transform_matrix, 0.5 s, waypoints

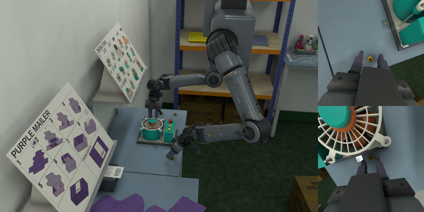R 388 -120 50, 2 19 -98, 99 -11 -1, 28. L 243 171 34, 48 -24 -85, -45 -89 0, 43. Base. Camera 101 1527 1134, 13 -85 -51, -99 -15 0
right matrix: 0.113 0.993 0.015 0.388 0.975 -0.114 0.191 -0.120 0.192 -0.007 -0.981 0.050; gripper: 0.028
left matrix: 0.755 -0.450 0.477 0.243 -0.382 -0.893 -0.238 0.171 0.533 -0.003 -0.846 0.034; gripper: 0.043
base: 0.000 0.000 0.000

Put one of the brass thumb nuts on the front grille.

right matrix: -0.002 1.000 -0.003 0.389 0.979 0.003 0.205 -0.119 0.205 -0.002 -0.979 0.032
left matrix: 0.755 -0.450 0.477 0.243 -0.382 -0.893 -0.238 0.171 0.533 -0.002 -0.846 0.034
